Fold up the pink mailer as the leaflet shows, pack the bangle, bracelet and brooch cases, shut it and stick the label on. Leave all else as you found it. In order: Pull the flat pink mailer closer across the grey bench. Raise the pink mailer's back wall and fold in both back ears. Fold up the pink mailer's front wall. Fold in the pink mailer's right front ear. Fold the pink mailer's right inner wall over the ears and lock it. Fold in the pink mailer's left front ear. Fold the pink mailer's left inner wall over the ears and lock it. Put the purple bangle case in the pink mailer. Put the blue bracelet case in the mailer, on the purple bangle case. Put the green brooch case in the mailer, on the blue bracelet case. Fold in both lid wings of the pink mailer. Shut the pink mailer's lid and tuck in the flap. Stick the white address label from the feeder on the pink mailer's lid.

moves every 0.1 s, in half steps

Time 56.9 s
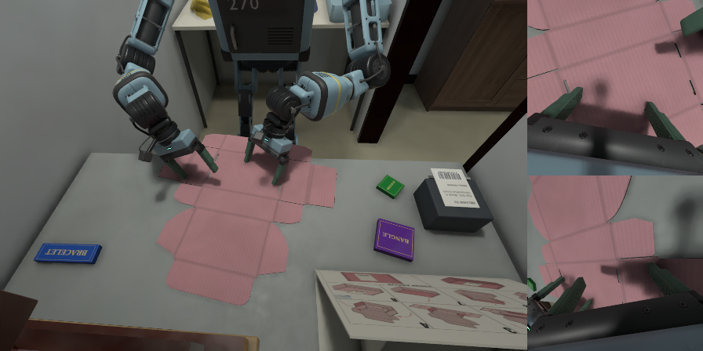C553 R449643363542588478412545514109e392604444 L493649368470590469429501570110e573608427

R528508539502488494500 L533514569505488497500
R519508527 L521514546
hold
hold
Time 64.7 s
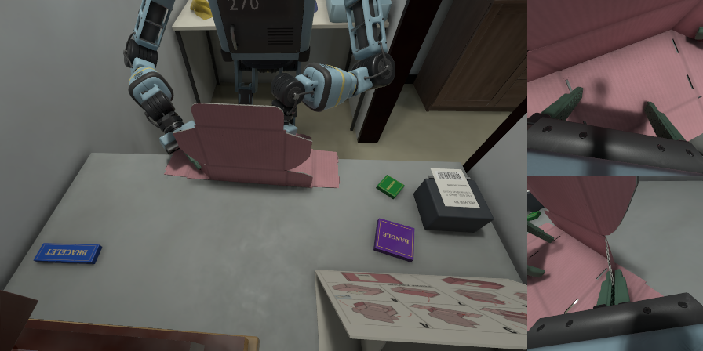C553 R448646370555556438425500433003e383613473 L498646377472591470424498565102e578610430

L545450483507486519460
L562478479511480525460
L570492475512478529460
L573494475512478529460
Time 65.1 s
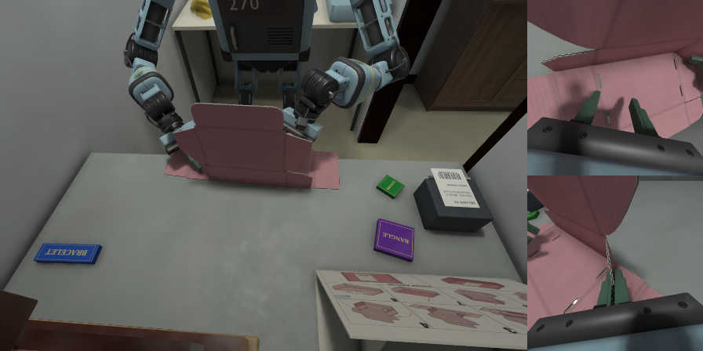C553 R448646370555556438425500434002e383613473 L511640373459587472418478553045e590608435

L573494475511478527460
L573494475511478527463
L571494474511478527500
L568494471511478527500
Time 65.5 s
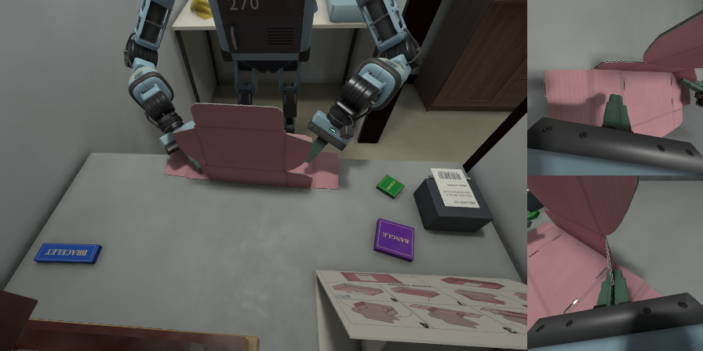C553 R448646370555556438425500434002e383613473 L528638367446579470417457536000e602607443

L556498464511478527500
L541504454512478529500
L523510441512478529500
L508512431511478527500
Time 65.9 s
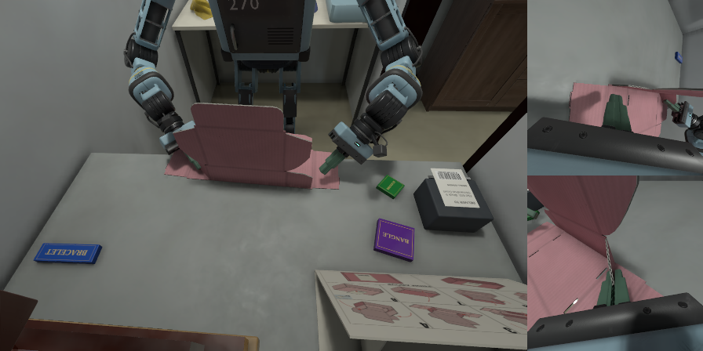C553 R448646370555556438425500434002e383613473 L535639356435568467425437518000e603607445

L486514436509480523500
L463518451507484516500
L440516481
L428514515501496496500
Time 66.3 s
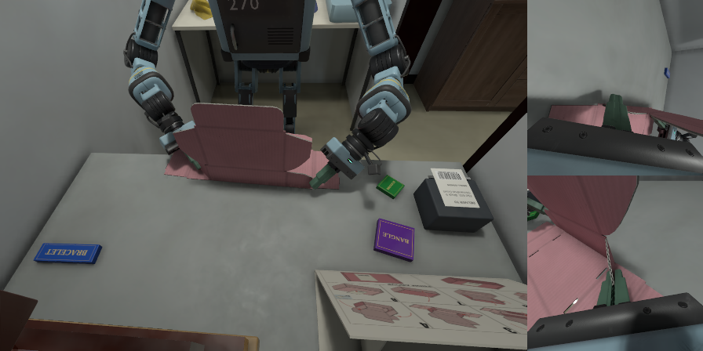C553 R448646370555556438425500434002e383613473 L526643349432563464430429508000e593610440

L450508541500500482500
L471506559499502470500
L472508558500504466500
L470506548500504463540
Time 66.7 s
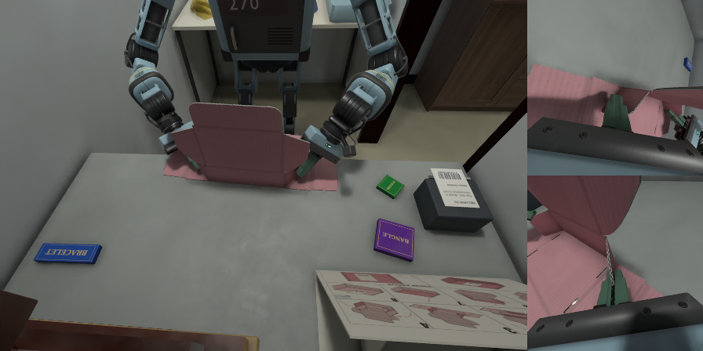C553 R447646370553556437424499435003e384613474 L519643360447577464416446509000e593611442

L461500538500502463540
L449498530498502465540
L438494521497502466528
L432494516497500466500
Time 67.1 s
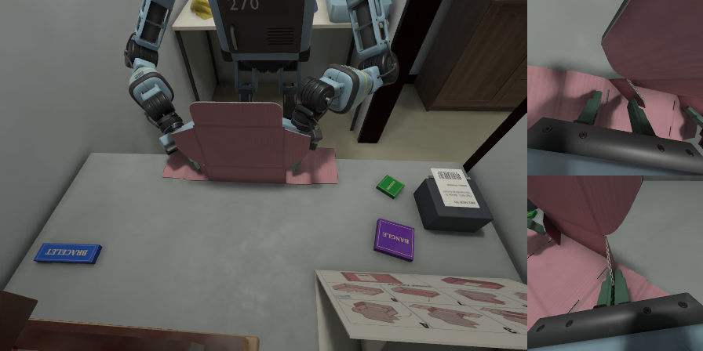C553 R447646370554556437425499434002e384613473 L508643366469587463405470510046e584612436

L441500505495500465500
L452506491495500465500
L455508476497500466500
L456508466497500472500
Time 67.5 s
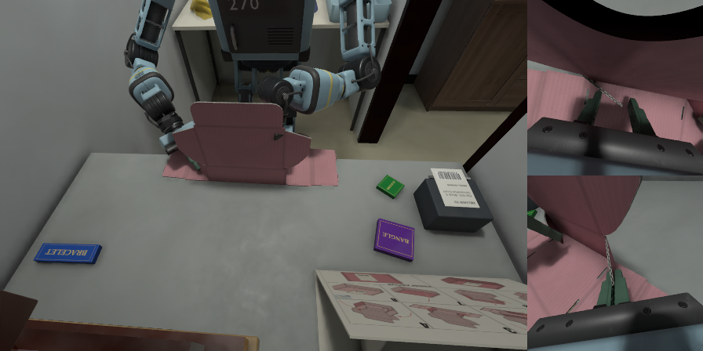C553 R447646370554557437425499434002e384613473 L496644363492591460401496510047e566609426

L471504476497502485500
R500510500503500503500 L497502495501502496500
L534504518506500499500e535504505
L565508534510500501500e564508517
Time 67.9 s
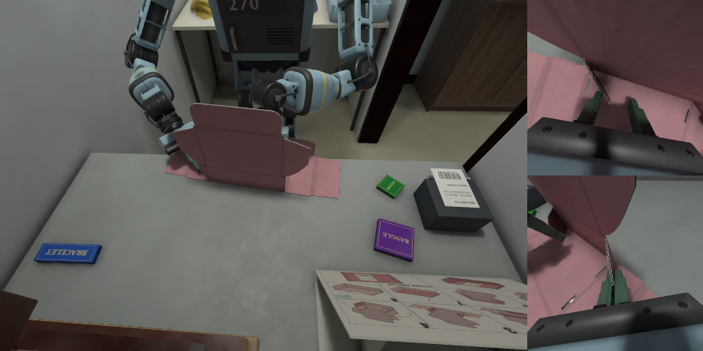C553 R447646370554557437425499434002e384613473 L499644364496592462401500511046e563607424

L584518524510500501500
L583524504507500501500
L551518495
L515506497
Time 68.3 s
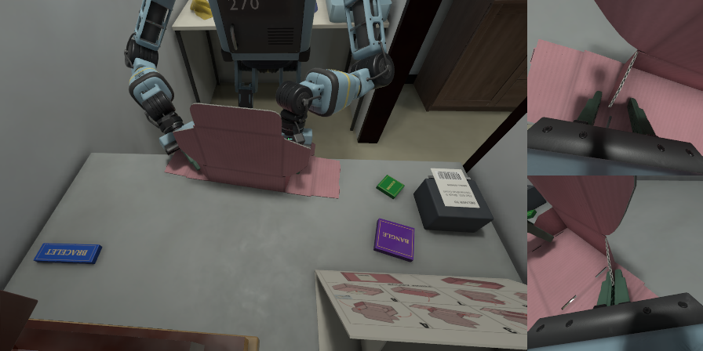C553 R447646370553557437424499434002e384613473 L513648365496594466401499511046e576609428

hold
L500500500501500498463
hold
L498500499500500500500
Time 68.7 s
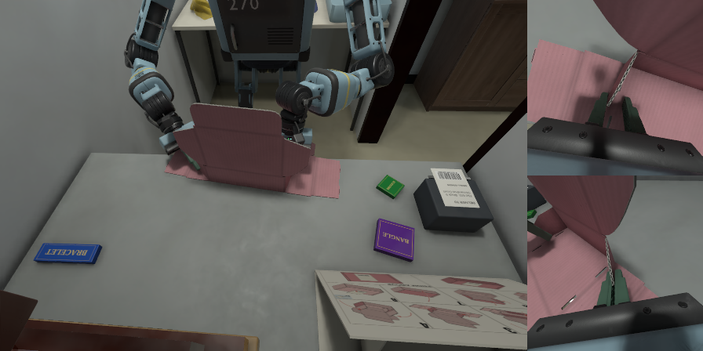C553 R447646370553557437425499434002e384613473 L513648365496594466401500511020e576609428

hold
hold
hold
L500504500
L499514502
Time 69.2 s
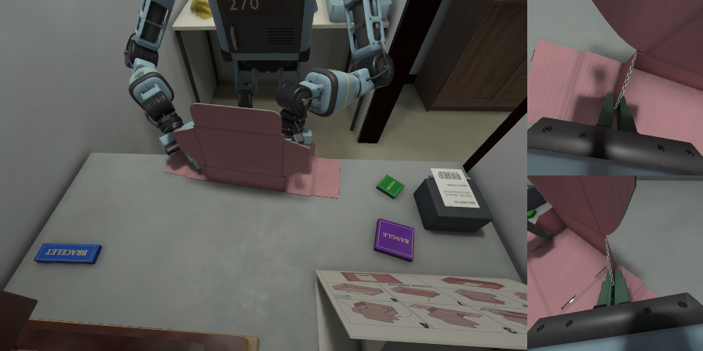C553 R447646370553557437425499434002e384613473 L513648365496594466401500511009e576609428

L499524502
L497518500
L499514502500500500491
hold
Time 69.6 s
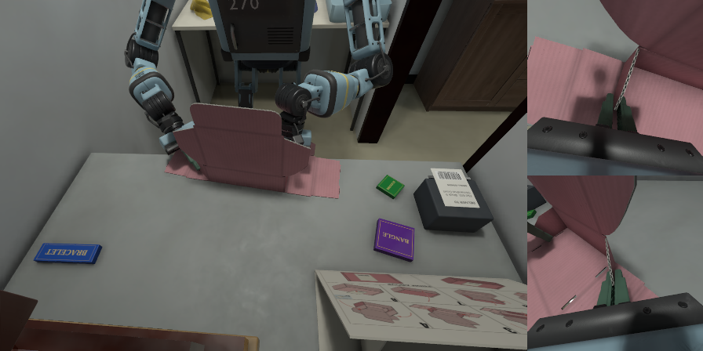C553 R447646370553557437424499435002e384613473 L513649365496594465401500511006e576609429

hold
L497514500
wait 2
L500508500
L500502500503498500510
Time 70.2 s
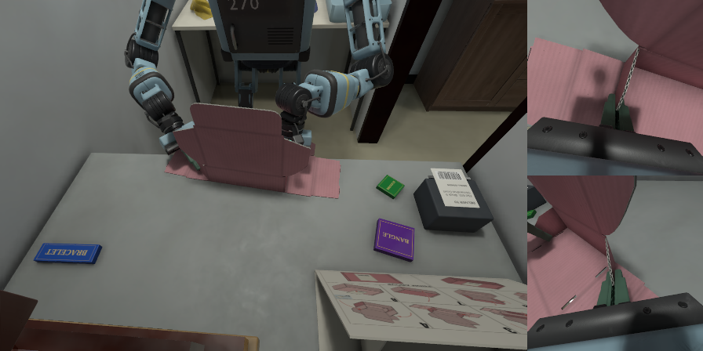C553 R447646370553557437424499435002e384613473 L513649365496594465401500512003e576609429

L501500498
hold
hold
L501500498500502500500
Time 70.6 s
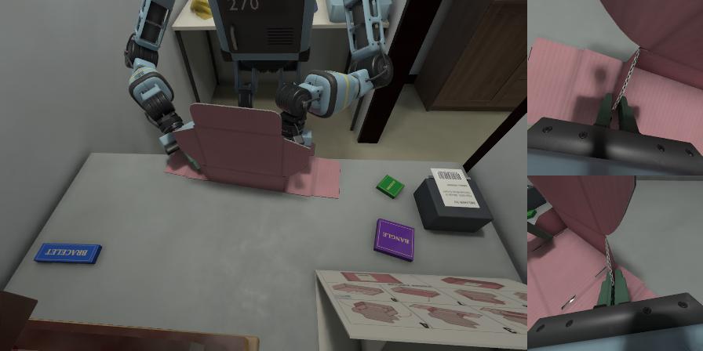C553 R447646370553557437425499434002e384613473 L513649365496594466401500511013e576609429

L501498490500510500500
L498496480500518500500
L497498472
L494502469500504500500
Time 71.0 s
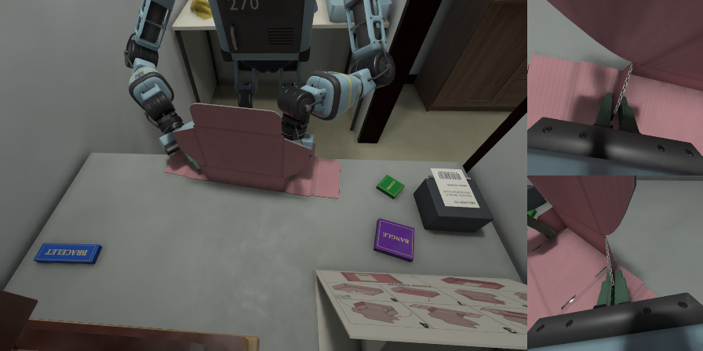C553 R447646370553557437425499434002e384613473 L513649361494594466402500519013e576607427

L495510478
L499516489
L501514496
hold
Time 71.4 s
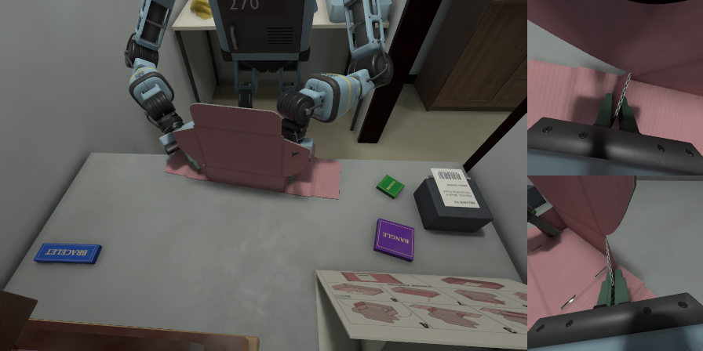C553 R447646370553557437424499435002e384613473 L512650359493594466402500520013e574607425

hold
L500514497500500500487
hold
hold
hold
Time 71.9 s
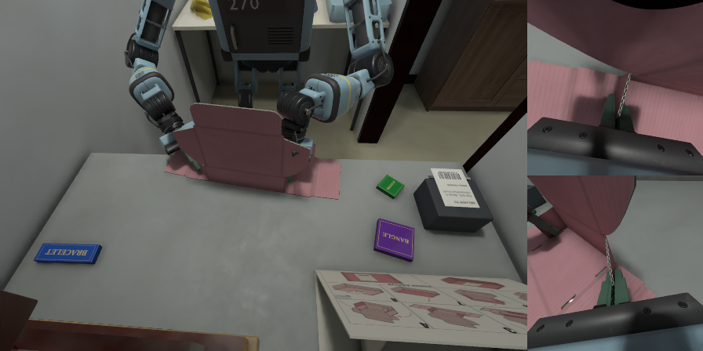C553 R447646370553557437424499435002e384613473 L512649358493594466402500520003e574607425

R500510503503496503500 L502514507502496501500
R502512507503492503500 L505516519502490501500
R502512510503490503500 L507516535502486501500
R503512513503488503500 L508516543502486501500
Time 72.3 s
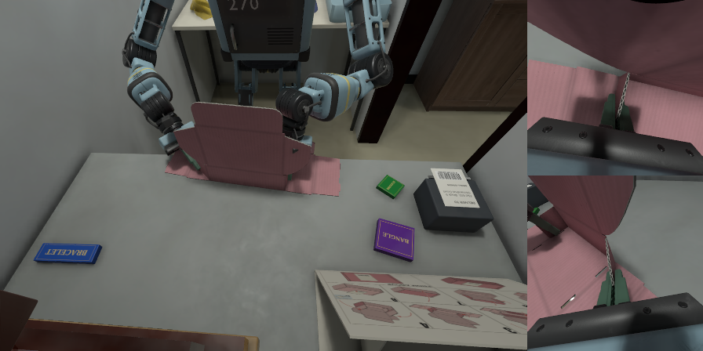C553 R447646370556557439427498432003e382612472 L512649361495593464401501516003e575608427

R501510511503490503500 L506516536504490501500
R499510507 L505516519e509504508
R499510504
R499510504503498500500 L504516508504498501500
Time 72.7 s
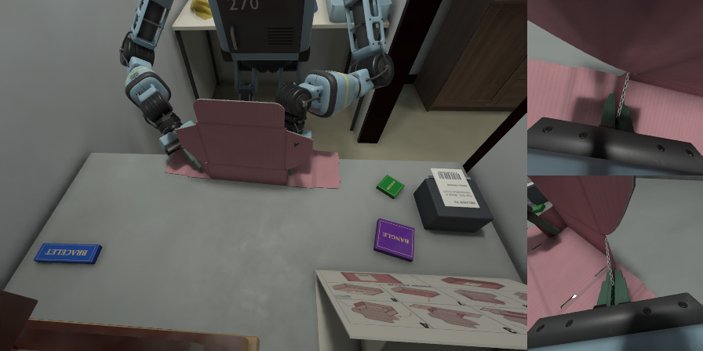C553 R448646371558557442430498429002e381611472 L513649365496593464401500512003e577609429

hold
hold
hold
R514506509509512505540 L504520508
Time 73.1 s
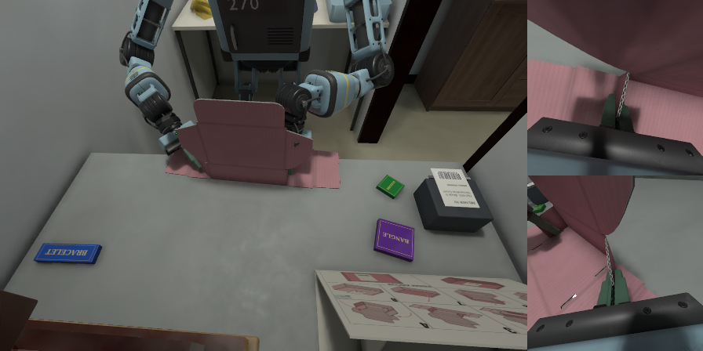C553 R448646371557558441429498429003e381611472 L513649365496593464401500512003e577609429

R525500511514528509540 L504522508
R534494510515534507540
R530488504513534506527
R522492502515534507500
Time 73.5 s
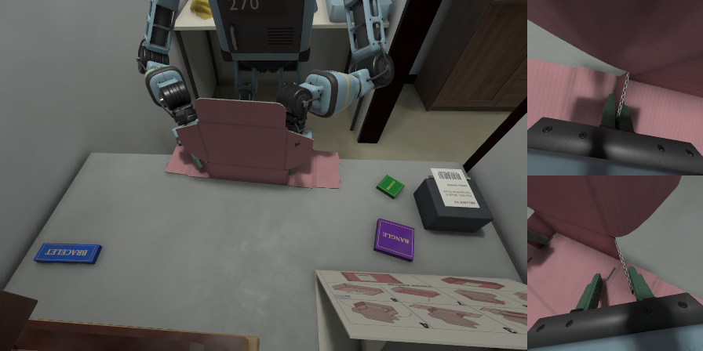C553 R454645374538567436414501449047e392619474 L513649365495593464401500512003e577609429

R516496500515534507500
R513498497515534507500
R514500496516534506500
R515500497516534506500
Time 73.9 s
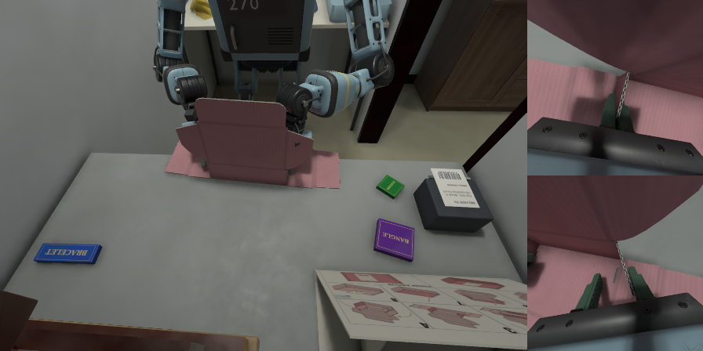C553 R457644373519576437404501473047e406624471 L513649365495593464401500512003e577609429

R514502499516534506500
R517502498519532503500
R520500498520530501500
R520500501522530502500
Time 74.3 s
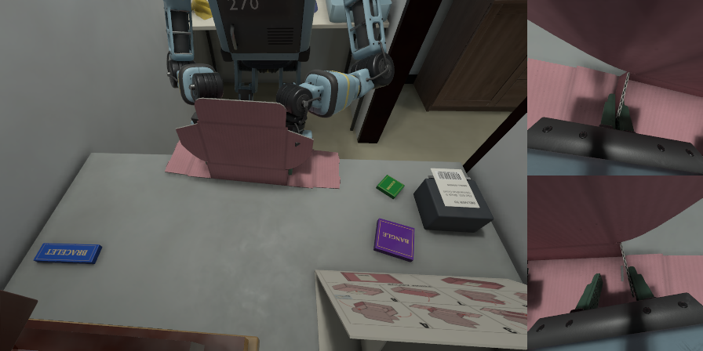C553 R460644373502584446400501497047e420626465 L513649365495593464401499512003e577609429

R524500499522530502500
R538502492518524500500
R554502480515514497500
R552500463511506499500
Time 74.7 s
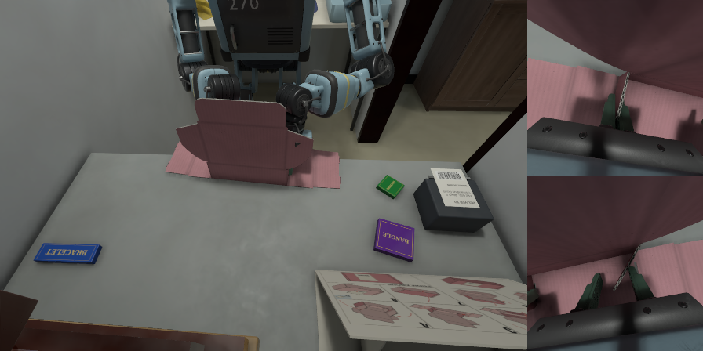C553 R468644370494591458401500513047e433623456 L513649365496593464401500511003e577609429

R540500455506502499500
R523500470
R501500493501500498500
R474500525
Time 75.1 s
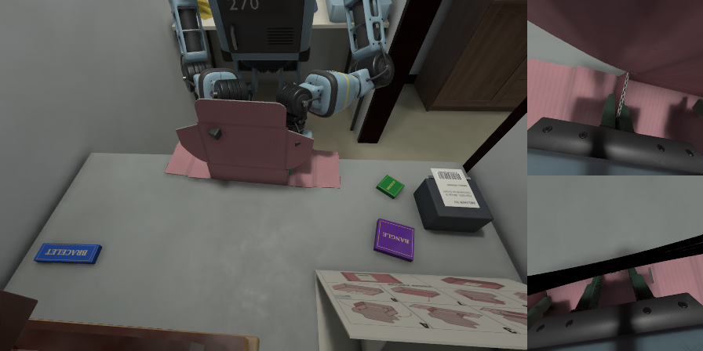C553 R471644366494591460401500514046e439620450 L513649365496593464401500511003e577609429

R449502554498498499500
R442502563494494498500
R447500563490488497460
R468500570487480494460
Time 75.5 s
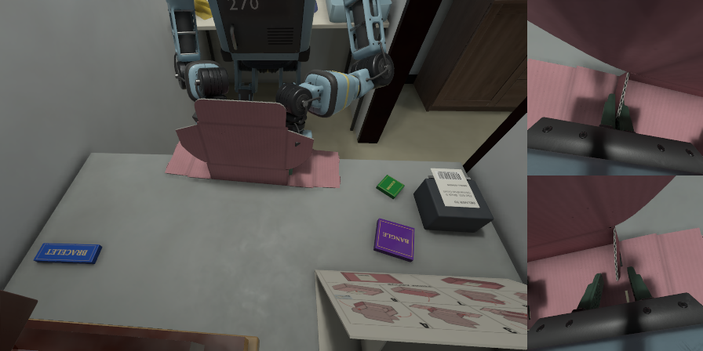C553 R460644380500589454400503507036e427626464 L513649365496593464401500511003e577609429

R491500579485476493460
R517500579485474493472
R537500578484472492500
R546500575484472492500
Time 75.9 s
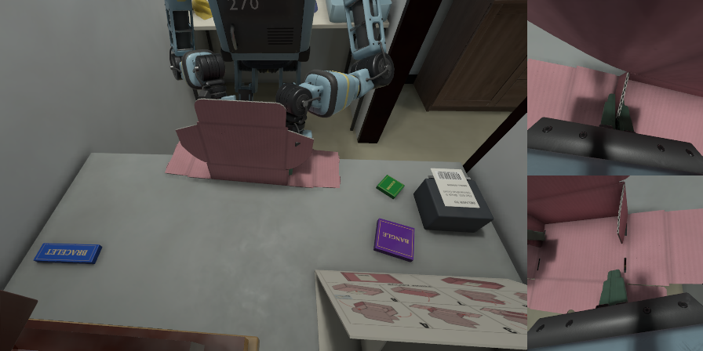C553 R465643399516582445401509485000e417629484 L513649365496593464401500511003e577609429

R548502574485474490500
R548502574485474490500
R549500575484472492500
R549500575484472492500e459480562
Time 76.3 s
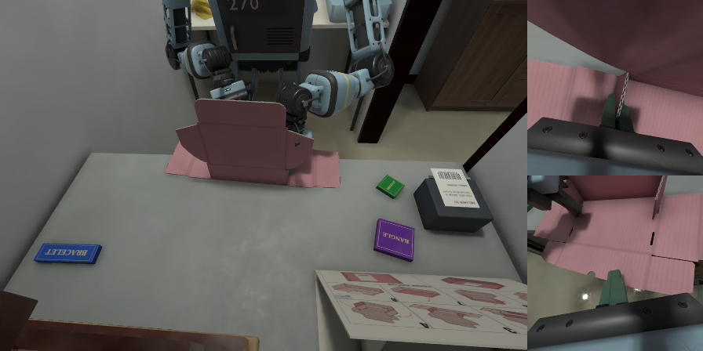C553 R476643416533573440408513464000e410627501 L513649365496593464401500511003e577609429

R546502570486474491500
R528502542492484494500
R510500513
hold
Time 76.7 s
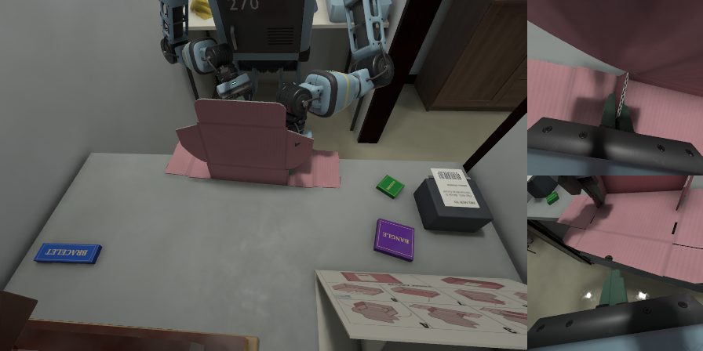C553 R481643424541569440412514455000e405624508 L513649365496593464401500511003e577609429

hold
R515544494
R532582487500498500500
R534572466
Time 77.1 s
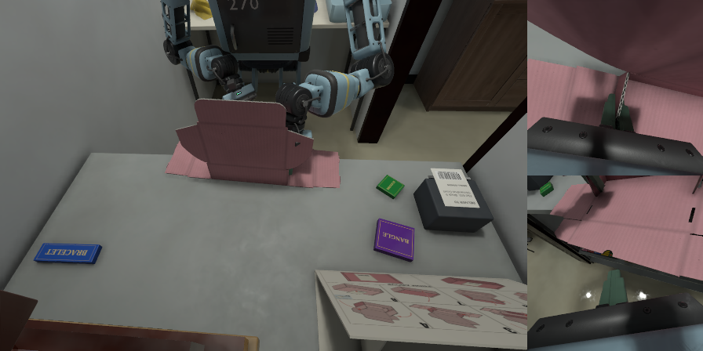C553 R485654422542569441412514454000e407625508 L513649365496593464401500511003e577609429

R528538445
R519500440
R511468444502500501500
R505440457506498502500
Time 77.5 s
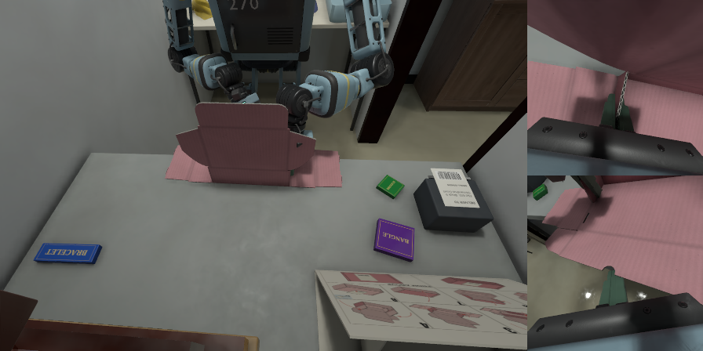C553 R488652411541570442412514454000e413628498 L514649364498593464400501508003e577609429

R505428465512498505500
R505440465519496511500
R503456466527494515500
R498466462531494516500
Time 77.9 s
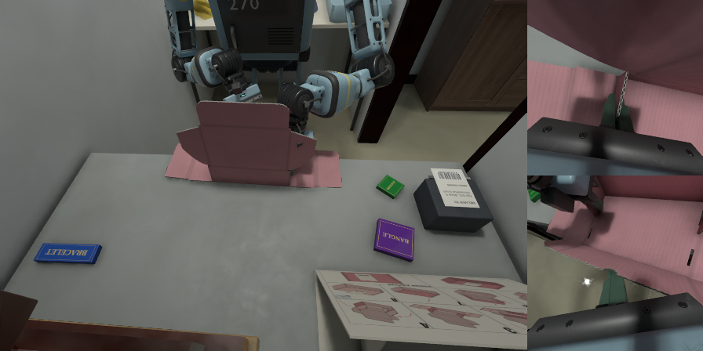C553 R488641404536582456412514454000e419629482 L514649364496593464400500510003e577609429

R498474456533494517500
R495486441528496513500
R492500428519496508500
R492518431513498506500
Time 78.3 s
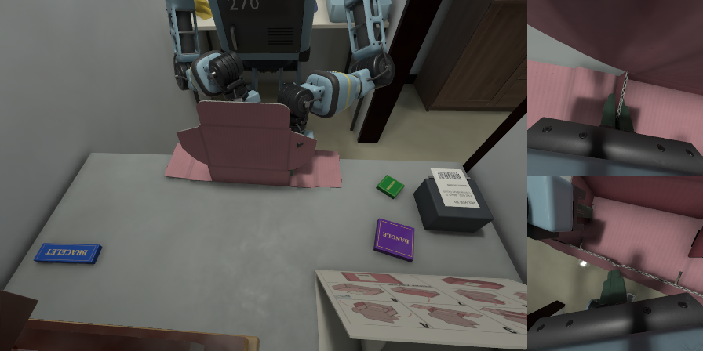C553 R487640392529592474412514454000e428625461 L514649364496593464400500509003e577609429

R493526442507498504500
R494520464
R495504488
R494484526491502498500
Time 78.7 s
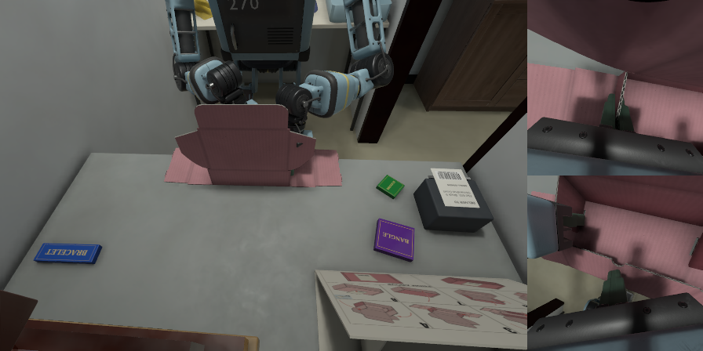C553 R486642388528593476413515454000e429623456 L514649364498593464400501508003e576609429

R486466561485504496500
R463478581485504493500
R442500579484504492500
R428518565479504490500
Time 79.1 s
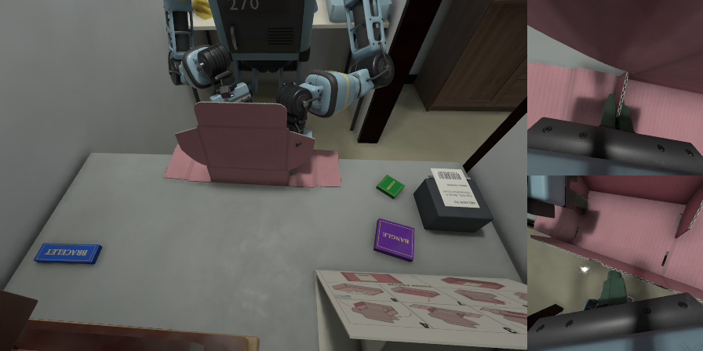C553 R477639404533587464412514454000e418628473 L513649365497593464401500510003e577609429

R424522551479504488500
R436518533490514487500
R457512517503522487500e474492553
R471512507512528489500e496498530
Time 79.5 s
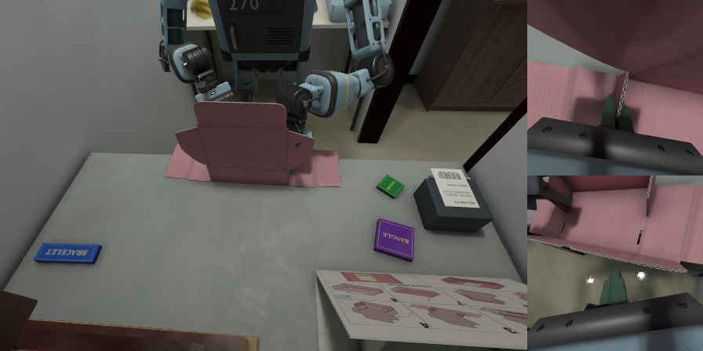C553 R465642410536582456409521465000e405626493 L513649365497593464401500510003e577609429

R473512504516530487500e509502523
R473510504516530487500
R473512504516530487500
R475510502516530487500
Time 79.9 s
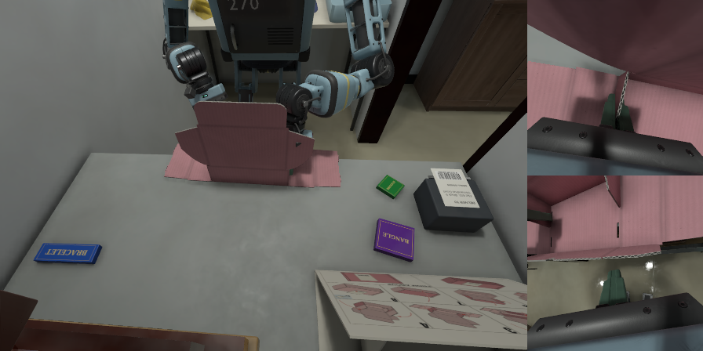C553 R459644411534584458406533490000e407627498 L513649365497593464401500510003e577609429

R475510502516530487500
R475510502516530487500
R475510505516530487500
R473510504516530487500
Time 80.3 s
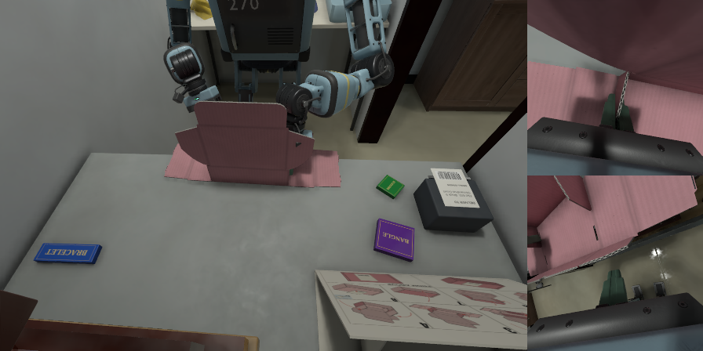C553 R453646412533585460411542516000e411627502 L513649365497593464401500510003e577609429

R476510504513528487500
R486506501509516492500
R496502499
hold
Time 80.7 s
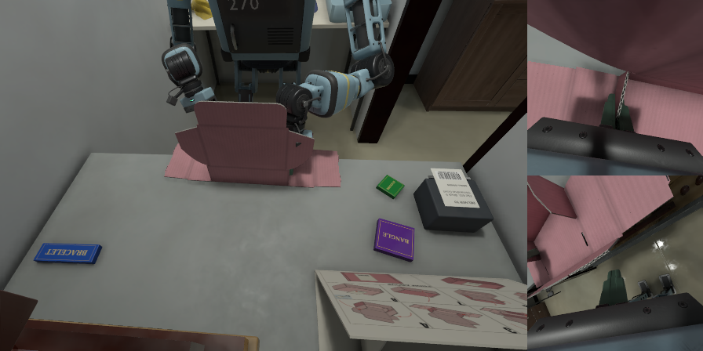C553 R451647413534586462415545527000e413627503 L513649365496593464401500510003e577609429

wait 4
R501498498
hold
hold
hold
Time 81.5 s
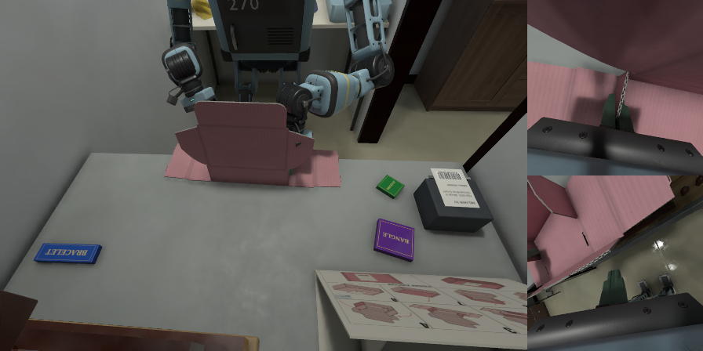C553 R451647413534586462415545527000e414628503 L513649365496593464401500510003e577609429

R483494473501500498500
R470486446505502497500
R473482438513506497500
R488480440515510497500
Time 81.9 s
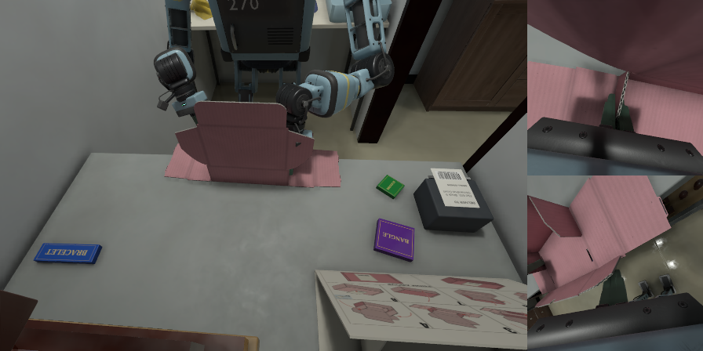C553 R446645404534587465416545531000e412628491 L513649365497593464401500510003e577609429

R503478443519516495500
R516478446522520495500
R531482453524522496500
R544486463523522498500
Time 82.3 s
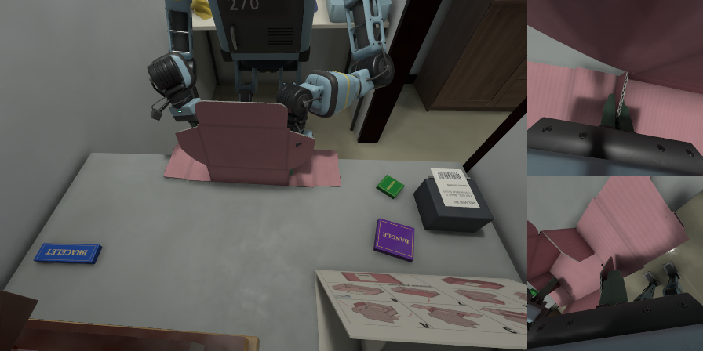C553 R450640392533591475423541549000e419628472 L513649365496593464401500510003e577609429

R550492477523524498500
R555498491521524500500
R556506505521524500500
R551510517520526501500
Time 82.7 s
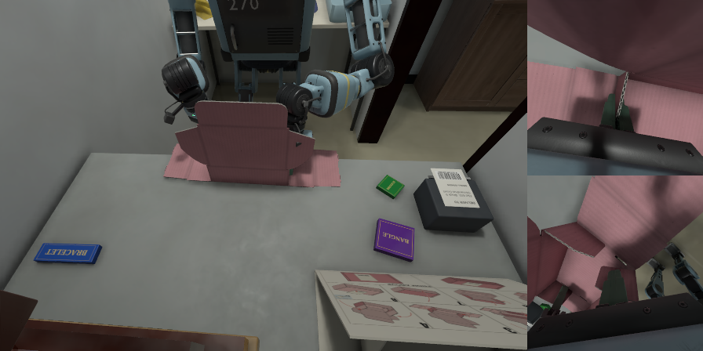C553 R461640390530594485434531569000e431626463 L513649365496593464401500510003e577609429

R545514524520526501500
R537514528517524501500e532502511
R521510518510514501500e515502507
R505504504503502500500
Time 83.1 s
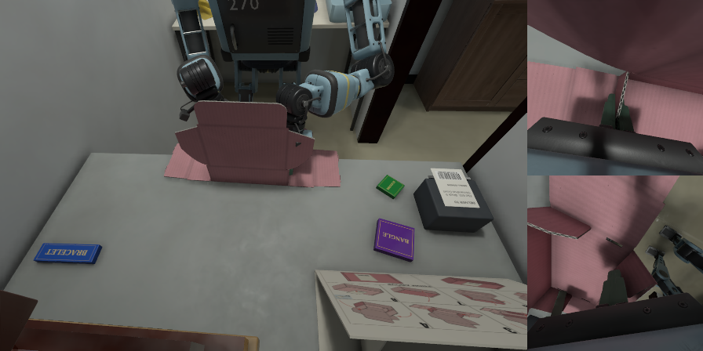C553 R469642395527596492447522582000e438626465 L513649365496593464401500510003e577609429

R483494483493488499500
R463488469483478499500
R443488471478472498500
R433490480478474498540
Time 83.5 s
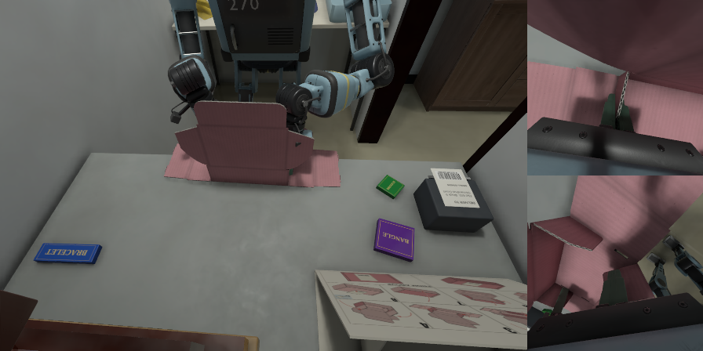C553 R461640390529595486436530571000e431626463 L513649365496593464401500510003e577609429

R437492497484492494540e428500521
R444498513492508491540e424500535
R451502524499520486540e430500546
R457502529501528483540e441502555
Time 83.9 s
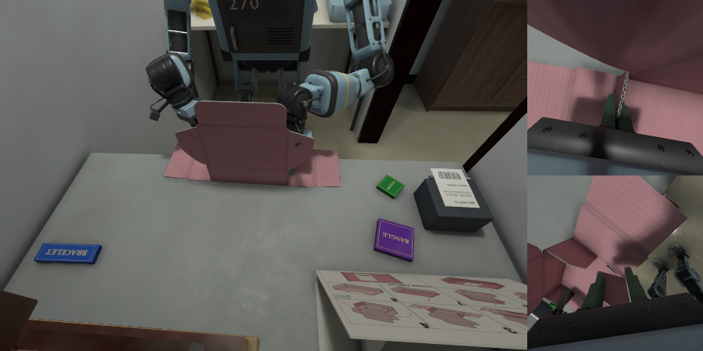C553 R449639393535591478440540570042e415626470 L513649365496593464401500510003e577609429

R460502535501530483540e464506561
R460502535501530483528e489508566
R459504533503530481500
R459504533504530483500
